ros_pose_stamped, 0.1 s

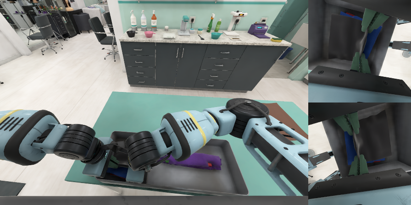R 295 73 872, 6 21 -97, 99 -10 4, 4. L 305 154 871, 1 -22 -98, -99 10 -3, 4. Base. Head 0 46. Camera 179 0 1348, 70 0 -72, 0 -100 0
right_pose: {position: {x: 0.2950, y: 0.0728, z: 0.8716}, orientation: {x: -0.736, y: -0.667, z: -0.096, w: 0.058}}
right_gripper: {position: 0.0038}
left_pose: {position: {x: 0.3048, y: 0.1536, z: 0.8708}, orientation: {x: 0.666, y: -0.738, z: 0.085, w: 0.070}}
left_gripper: {position: 0.0040}
base: {forward: 0.0000, left: 0.0000, turn_left: 0.000}
head: {pan: -0.001, tilt: 0.801}

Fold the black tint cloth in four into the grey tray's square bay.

right_pose: {position: {x: 0.2938, y: 0.0729, z: 0.8691}, orientation: {x: -0.736, y: -0.668, z: -0.095, w: 0.058}}
left_pose: {position: {x: 0.3035, y: 0.1535, z: 0.8683}, orientation: {x: 0.666, y: -0.737, z: 0.085, w: 0.070}}
